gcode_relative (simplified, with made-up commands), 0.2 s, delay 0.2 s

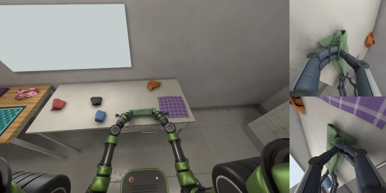R 573 -100 837, 64 32 -70, -63 -30 -72, 0, tips 0 -6 146, 12 6 147, -12 8 147. L 572 89 838, 64 -32 -70, 62 -31 72, 2, tips 0 11 147, 12 -7 145, -12 -9 147. Base. Head -3 49. Camera 110 -4 1600, 66 -3 -75, -5 -100 0

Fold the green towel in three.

T1 G91 G1 X-5.3 Y-0.7 Z-1.4
T2 G91 G1 X-3.6 Y1.5 Z-1.0 A0.0 B0.0 C0.0 S0.0
